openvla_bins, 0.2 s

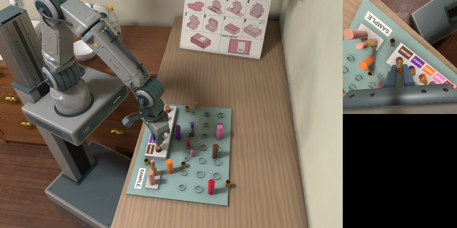R -49 88 1060, 7 68 73, -55 -58 60, 14. Camera 912, -6 -69 -72

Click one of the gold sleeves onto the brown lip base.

128 132 133 127 128 128 0
